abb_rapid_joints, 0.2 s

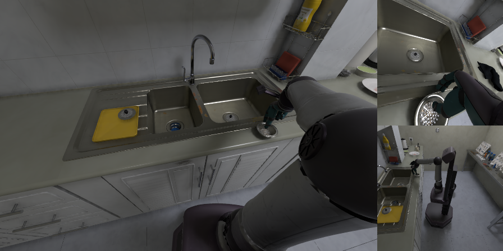R joints 21 5 -5 104 2 44 -3, 459 -179 876, -16 7 -98, 89 -41 -18, 31, tips 15 24 124, 23 70 125, 6 70 125, -10 40 66, -21 39 60. Torso joints 451. Base. Head 2 48. Camera 20 156 1335, 67 2 -74, 4 -100 0
MoveAbsJ [21.4,5.0,-5.5,104.2,1.9,43.9,-2.9], vmax, fine, tool0;
g_MoveTo 30.8;
Set_thumb [14.6,24.2,124.3];
Set_index [23.4,69.9,125.4];
Set_middle [6.1,70.1,125.1];
Set_ring [-9.6,40.0,65.9];
Set_little [-21.0,39.0,59.5];
Set_torso [451.0];
Set_base [0.0,0.0,0.0];
Set_head [2.0,48.1];

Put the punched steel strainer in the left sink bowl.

MoveAbsJ [21.4,5.1,-5.5,104.6,1.9,43.3,-2.8], vmax, fine, tool0;
g_MoveTo 30.7;
Set_thumb [14.8,24.0,124.3];
Set_index [23.4,70.0,125.4];
Set_middle [6.0,69.5,125.0];
Set_ring [-9.7,40.2,65.9];
Set_little [-20.6,38.9,59.2];
